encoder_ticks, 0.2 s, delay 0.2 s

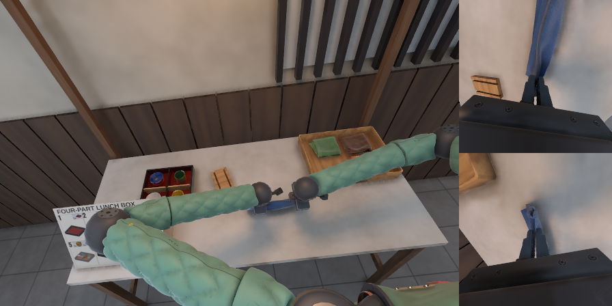R joints 76 17 -105 113 -129 82 13, 609 125 898, 33 0 -94, -94 0 -33, 5. L joints 83 63 -114 128 46 -64 -11, 608 295 898, 33 1 -94, -94 -1 -33, 6. Torso joints 798. Base. Camera 46 353 1878, 67 4 -74, -6 -99 -10
2916,2238,854,3334,575,2982,2199,5,2989,2767,747,3505,2571,1324,1925,6,798,0,0,2048

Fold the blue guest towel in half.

2887,2225,812,3362,476,3007,2265,7,2925,2782,736,3537,2419,1329,2003,7,798,0,0,2048
